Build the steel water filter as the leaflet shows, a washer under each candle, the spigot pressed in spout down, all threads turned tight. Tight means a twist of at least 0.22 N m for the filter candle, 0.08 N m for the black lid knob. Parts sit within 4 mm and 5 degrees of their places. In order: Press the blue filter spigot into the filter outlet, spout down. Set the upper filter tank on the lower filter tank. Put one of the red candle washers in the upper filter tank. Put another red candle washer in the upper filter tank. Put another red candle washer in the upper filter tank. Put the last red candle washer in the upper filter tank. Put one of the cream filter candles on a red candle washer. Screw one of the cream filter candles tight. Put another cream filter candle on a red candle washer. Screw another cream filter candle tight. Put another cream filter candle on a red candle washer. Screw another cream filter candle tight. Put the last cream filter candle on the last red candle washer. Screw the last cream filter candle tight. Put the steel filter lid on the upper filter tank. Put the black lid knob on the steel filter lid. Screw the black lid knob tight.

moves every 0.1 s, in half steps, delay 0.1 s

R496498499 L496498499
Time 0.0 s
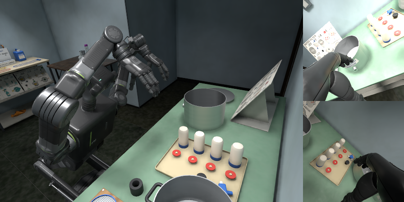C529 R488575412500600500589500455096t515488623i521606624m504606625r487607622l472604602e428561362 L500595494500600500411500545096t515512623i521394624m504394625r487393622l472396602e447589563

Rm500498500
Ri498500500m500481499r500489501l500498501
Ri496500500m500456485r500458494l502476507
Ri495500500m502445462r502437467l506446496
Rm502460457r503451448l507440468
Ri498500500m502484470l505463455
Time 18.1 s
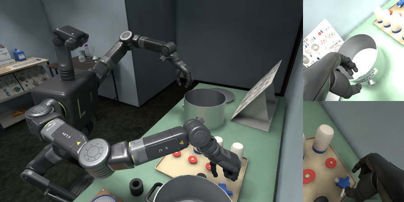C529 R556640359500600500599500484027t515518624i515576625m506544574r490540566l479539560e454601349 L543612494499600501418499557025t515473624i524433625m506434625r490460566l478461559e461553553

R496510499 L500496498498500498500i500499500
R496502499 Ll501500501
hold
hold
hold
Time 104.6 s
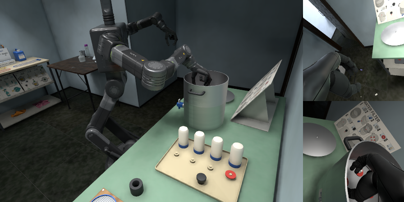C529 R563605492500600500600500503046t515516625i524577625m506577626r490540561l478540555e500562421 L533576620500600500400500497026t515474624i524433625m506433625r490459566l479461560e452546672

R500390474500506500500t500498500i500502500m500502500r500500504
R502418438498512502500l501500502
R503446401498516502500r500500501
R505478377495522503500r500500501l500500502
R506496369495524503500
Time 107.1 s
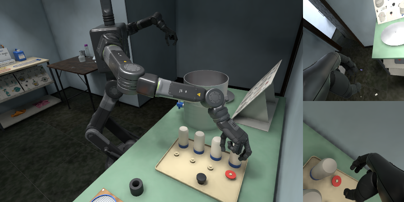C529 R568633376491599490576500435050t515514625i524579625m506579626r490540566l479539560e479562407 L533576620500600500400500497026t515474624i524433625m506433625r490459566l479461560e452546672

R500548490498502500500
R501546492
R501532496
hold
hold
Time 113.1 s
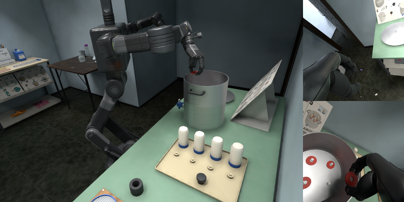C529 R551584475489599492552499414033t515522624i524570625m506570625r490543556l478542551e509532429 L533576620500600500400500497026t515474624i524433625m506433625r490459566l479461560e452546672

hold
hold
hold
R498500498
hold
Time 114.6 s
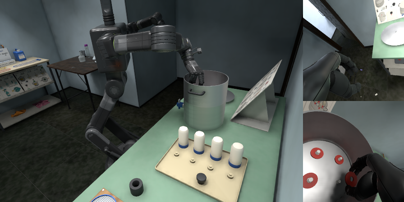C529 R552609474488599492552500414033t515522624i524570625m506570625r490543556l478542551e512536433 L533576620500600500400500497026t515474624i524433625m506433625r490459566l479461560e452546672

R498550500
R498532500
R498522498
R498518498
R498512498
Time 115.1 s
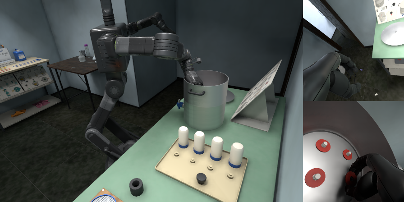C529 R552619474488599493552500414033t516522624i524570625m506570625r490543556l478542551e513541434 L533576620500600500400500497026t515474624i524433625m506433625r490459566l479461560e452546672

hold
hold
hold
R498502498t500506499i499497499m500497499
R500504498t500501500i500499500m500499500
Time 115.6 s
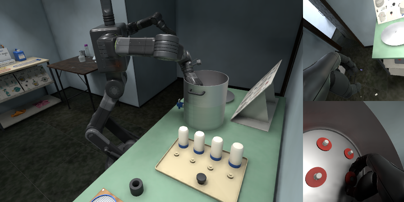C529 R552620474488599493552500414033t516522624i524570625m506570625r490543556l478542551e513541434 L533576620500600500400500497026t515474624i524433625m506433625r490459566l479461560e452546672

Rt500499500i500501500m500501500
Rt500499500i500502500m500502500
R498498500t500498500i500503500m500503500
R498490500t500498500i500503500m500503500
R498464500t500496500i500504500m500504500
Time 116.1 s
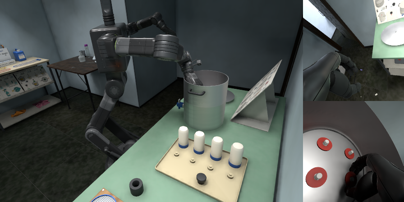C529 R552621474488599493552500414038t516519624i524573625m506573625r490543556l478542551e513541434 L533576620500600500400500497026t515474624i524433625m506433625r490459566l479461560e452546672

R498434498t500498500m500504500r500499502l500499501e491462491
R498408498t500498500i499502500r500498506l501498505e489448492
R498396498r500499505l500498504
R498392498i500501501r500499503l501498506
R498392498r500498503e481430495
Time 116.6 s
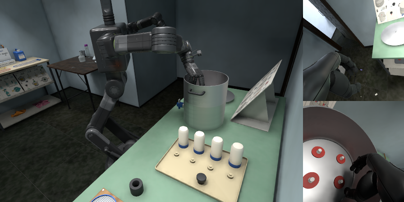C529 R552602474489599493552500414045t516516624i524576625m506577626r490541561l478540555e510530431 L533576620500600500400500497026t515474624i524433625m506433625r490459566l479461560e452546672

R498406498r500498503l501500504e483420507
R500422500r500500502l500500502e484426512
R500454500500500502500r500500502e489458506
Re495484503
Rr500501502
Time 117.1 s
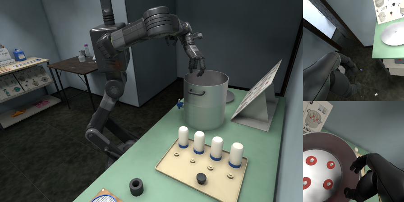C529 R552584474488599493552500414046t516516624i524577626m506578626r490539565l478539560e507517432 L533576620500600500400500497026t515474624i524433625m506433625r490459566l479461560e452546672

Rr500501501
hold
Ri499502500m500499499
Rt499493501i498509501m500489495
Rt499483501i495519500m499474480
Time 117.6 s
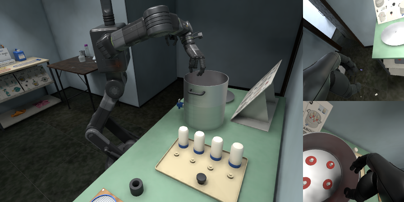C529 R552584474488599493552500414046t515516624i524578626m506576625r490540566l478539560e507517433 L533576620500600500400500497026t515474624i524433625m506433625r490459566l479461560e452546672

Rt500476500i495522499m500469461
R498498498t500479498i494518497m500481462
Rm501494473
Ri497503499
Rm501499494
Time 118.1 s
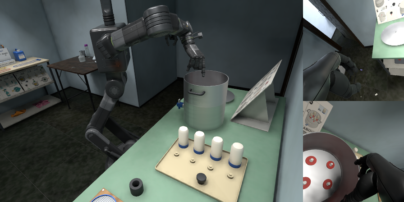C529 R552584474488599493552500414070t515489623i516603625m506544578r490540566l478539560e507517433 L533576620500600500400500497026t515474624i524433625m506433625r490459566l479461560e452546672

hold
hold
hold
hold
hold
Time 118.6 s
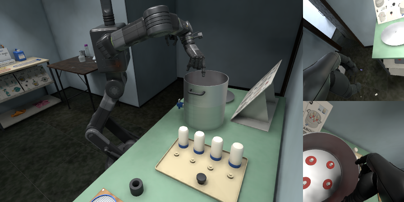C529 R552584474488599493552500414071t515488623i515605624m507543574r490540566l478539560e507517433 L533576620500600500400500497026t515474624i524433625m506433625r490459566l479461560e452546672

hold
hold
hold
hold
R498494498
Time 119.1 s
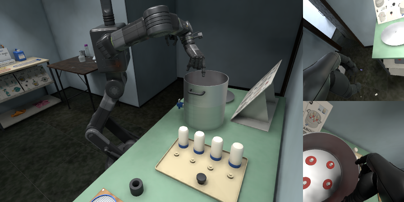C529 R552584474488599493552500414071t515488623i515605624m507543574r490540566l478539560e507517433 L533576620500600500400500497026t515474624i524433625m506433625r490459566l479461560e452546672

R498490498
hold
hold
hold
hold
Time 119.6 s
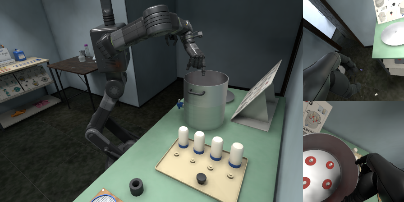C529 R552582474488599493552500414071t515488623i515605624m507543574r490540566l478539560e506517432 L533576620500600500400500497026t515474624i524433625m506433625r490459566l479461560e452546672

hold
B503504500
B510514500
B519526499
B526537499
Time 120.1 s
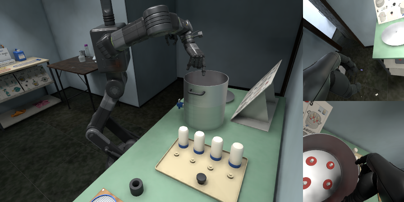C529 R553582476489599493552500414071t515488623i515605624m507543574r490540566l478539560e510517438 L535575622500600500400500497026t515474624i524433625m506433625r490459566l479461560e456546678

B531543499
B532544499
B529540498
B523532498
B514520499
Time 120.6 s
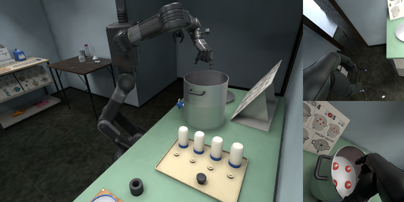C529 R570583501488599492551500414071t515488623i515605624m507543574r490540566l478539560e524517460 L553577648500600499400499497026t515474624i524433625m506433625r490459566l479461560e472546700

B505508500
hold
hold
hold
hold
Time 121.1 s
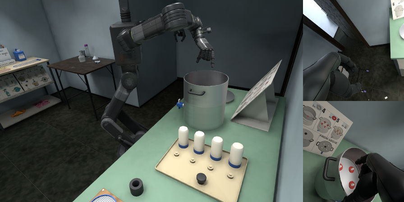C529 R571582502488599493551500414071t515488623i515605624m507543574r490540566l478539560e526517462 L553575649500600500400500497026t515474624i524433625m506433625r490459566l479461560e473546702

hold
hold
hold
hold
hold
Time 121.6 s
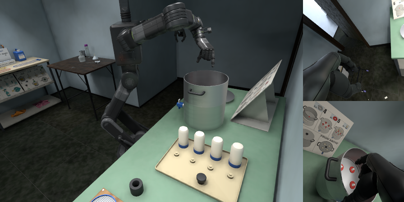C529 R572583504488599493551500414071t515488623i515605624m507543574r490540566l478539560e526517462 L554576650500600500400500497026t515474624i524433625m506433625r490459566l479461560e473546702

hold
hold
hold
R484500469502490500500t500509502i500491502
R467500436504478499500t500514502i500485502
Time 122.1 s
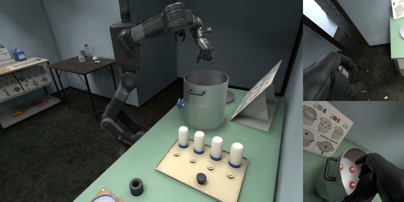C529 R572583503488599493552500414071t515488623i515605624m507543574r490540566l478539560e524517460 L554576650500600500400500497026t515474624i524433625m506433625r490459566l479461560e473546702

R450502405505470497500t500515501i500485501
R441502394507466497500t500510500i500489500
R438504389507462497500t500507499i500497499
R440504390507460497500i500497500
R440504390505460497500t500502500i500498500
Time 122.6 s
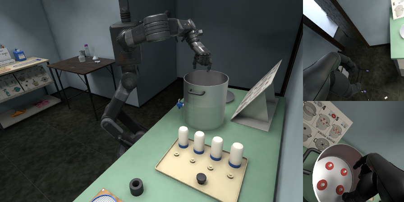C529 R559583480492600495574502432043t515507624i515587625m507543574r490540566l478539560e493529433 L554576650500600500400500497026t515474624i524433625m506433625r490459566l479461560e473546702

R440504390504462499500t500506500i500491500m500500498r500500498l500500499
R442504390504462499500t500501500i500499500m499500500r499500500l501500500
R442508390505462497500t500499500i500502500r500500501e342624504
R447516397505464497500m500500501r500500501e369612522
R451524408504468499500e398592531
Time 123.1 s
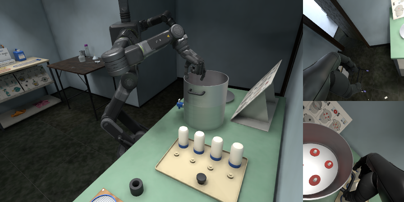C529 R544585452496600497592502460040t515509624i515584625m506543574r490540566l479539560e453558429 L554576650500600500400500497026t515474624i524433625m506433625r490459566l479461560e473547702

R464526430502474498500
R474530447500480498500
R477542454500482500500
R475558452500482500500e456532526
R473578449502482498500e455536530
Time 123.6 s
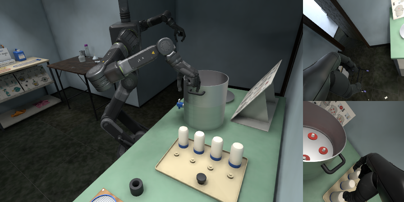C529 R536594436498600499598502480041t515508624i515585625m506543574r490540566l479539560e438569435 L554576650500600500400500497026t515474624i524433625m506433625r490459566l479461560e473546702

R474596447502482498500e459534530
R475604450500484498500e465528527
R478600456500484498500e479524521
R483584465500488498500e485520516
R488560474500490498500
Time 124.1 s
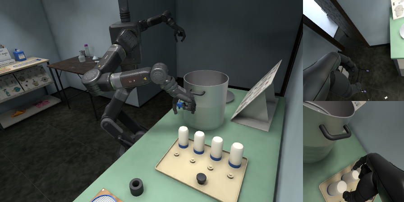C529 R529617424499600500600501495041t515508624i515585625m506543574r490540566l479539560e431576441 L554576650500600500400500497026t515474624i524433625m506433625r490459566l479461560e473546702

R494532487
R499512496
hold
hold
hold
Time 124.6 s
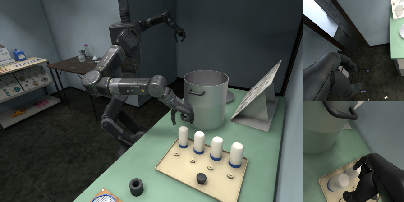C529 R528624421500600500600500498041t515508624i515585625m506543574r490540566l479539560e430577442 L554576650500600500400500497026t515474624i524433625m506433625r490459566l479461560e473546702

hold
hold
R504498503
R506498503
hold
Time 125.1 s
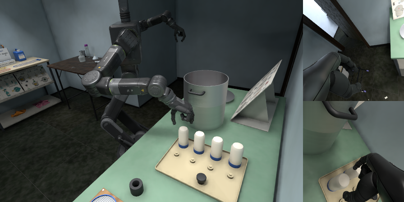C529 R528623421500600500600500498041t515508624i515585625m506543574r490540566l479539560e431577442 L554576650500600500400500497026t515474624i524433625m506433625r490459566l479461560e473546702

hold
hold
R502520502
R501540504
R501546504e501514506
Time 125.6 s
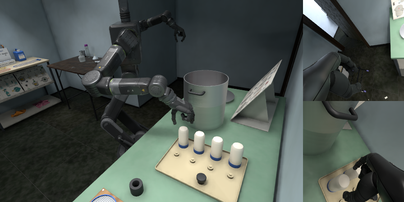C529 R529626422500600500600500498041t515508624i515585625m506543574r490540566l479539560e431577442 L554576650500600500400500497026t515474624i524433625m506433625r490459566l479461560e473546702

R504538503e503516507
R504534501e503514507
R502530500t500503500i500497500
R502520502t500505500i500495500
R502510502t500505500i500495500
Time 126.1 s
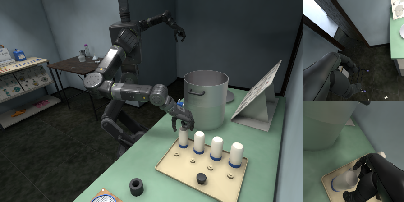C529 R529635422500600500600500498039t515509624i515583625m506543574r490540566l479539560e431580443 L554576650500600500400500497026t515474624i524433625m506433625r490459566l479461560e473546702

R502502500t500504500i500495500
Rt500503500i500495500
Rt500503500i500495500
Rt500504500i500499500
Rt500504500i500501500
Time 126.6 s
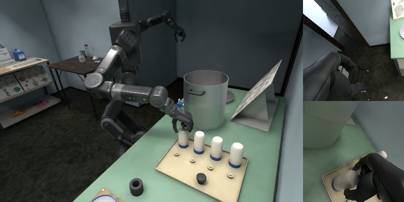C529 R529636422500600500600500498030t515515624i515576626m506543574r490540566l479539560e432580443 L554576650500600500400500497026t515474624i524433625m506433625r490459566l479461560e473546702

Rt500504500
Rt500504500
Ri500494499
Rt501511498i501486498m500500497r500500497l500500498
R502486500t501518496i502479496l500500497
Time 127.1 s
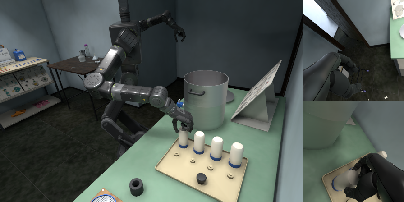C529 R529636422500600500600500498027t515518625i515577625m506543574r490540566l479539560e431580443 L554576650500600500400500497026t515474624i524433625m506433625r490459566l479461560e473546702

R502462500t501520496m500500497r500500497l501500497
R504446503t501521495i502479495m500500497r500500497l501501497e499488494
R505446505t502521495m500500497r500500497e499490494
R509442507500496500500m500500497r500500497l500500498e503486490
R512422512500492500500i503479496m500500497r500500497l500500498e508478485
